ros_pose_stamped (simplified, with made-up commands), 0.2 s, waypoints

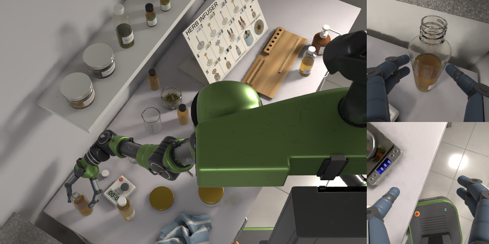R 393 -59 50, 45 0 -89, -9 -99 -4, 100, tips 0 -59 146, 12 58 147, -12 58 147. L 167 707 83, -84 20 -50, 23 97 0, 61, tips 0 40 145, 12 -39 147, -12 -39 147. Base. Camera -367 270 1588, 49 4 -87, 1 -100 -5
right_pose: {position: {x: 0.3925, y: -0.0592, z: 0.0497}, orientation: {x: -0.972, y: 0.051, z: -0.229, w: 0.010}}
right_gripper: {position: 0.0998}
right_thumb: {thumb_x: 0.0000, thumb_y: -0.0588, thumb_z: 0.1456}
right_index: {index_x: 0.0115, index_y: 0.0580, index_z: 0.1465}
right_middle: {middle_x: -0.0115, middle_y: 0.0582, middle_z: 0.1466}
left_pose: {position: {x: 0.1670, y: 0.7069, z: 0.0831}, orientation: {x: -0.098, y: -0.861, z: -0.057, w: 0.497}}
left_gripper: {position: 0.0615}
left_thumb: {thumb_x: 0.0000, thumb_y: 0.0399, thumb_z: 0.1454}
left_index: {index_x: 0.0115, index_y: -0.0387, index_z: 0.1465}
left_middle: {middle_x: -0.0115, middle_y: -0.0386, middle_z: 0.1465}
base: {forward: 0.0000, left: 0.0000, turn_left: 0.000}

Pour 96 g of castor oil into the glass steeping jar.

right_pose: {position: {x: 0.3925, y: -0.0589, z: 0.0492}, orientation: {x: -0.972, y: 0.049, z: -0.230, w: 0.013}}
right_gripper: {position: 0.0997}
right_thumb: {thumb_x: 0.0000, thumb_y: -0.0590, thumb_z: 0.1449}
right_index: {index_x: 0.0115, index_y: 0.0581, index_z: 0.1460}
right_middle: {middle_x: -0.0115, middle_y: 0.0576, middle_z: 0.1463}
left_pose: {position: {x: 0.1673, y: 0.7068, z: 0.0835}, orientation: {x: -0.098, y: -0.861, z: -0.057, w: 0.497}}
left_gripper: {position: 0.0547}
left_thumb: {thumb_x: 0.0000, thumb_y: 0.0349, thumb_z: 0.1454}
left_index: {index_x: 0.0115, index_y: -0.0336, index_z: 0.1465}
left_middle: {middle_x: -0.0115, middle_y: -0.0336, middle_z: 0.1465}
base: {forward: -0.0003, left: 0.0005, turn_left: -0.001}
